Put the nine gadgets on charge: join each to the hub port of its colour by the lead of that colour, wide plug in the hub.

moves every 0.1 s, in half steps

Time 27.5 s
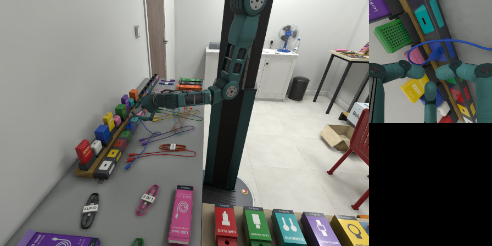C531 R441618461430570514527545415020t500481637i515509636m485509636e549579459

hold
R498496492484504507500
R493490482465510516500
R490484473445516521500
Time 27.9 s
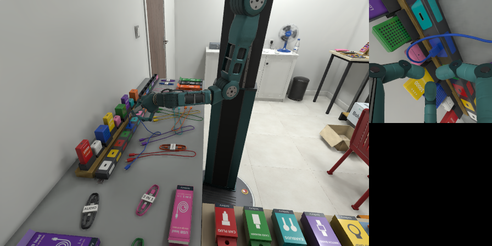C531 R441617460428568510524539411020t500481637i515509636m485509636e549579459

R490480467433520526500
R490480463425522524500
R492482462423524522500
R492482462423524520500
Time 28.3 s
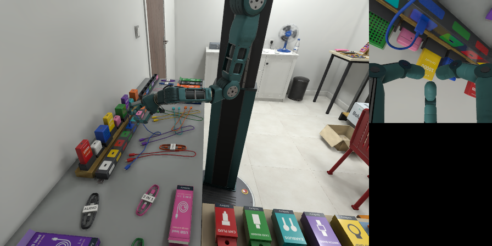C531 R438612452416553490505489401020t500481637i515509636m485509636e551579460

R492484460423526516500
R492486460423526512500
R494488460422526510500
R496488462422528508500
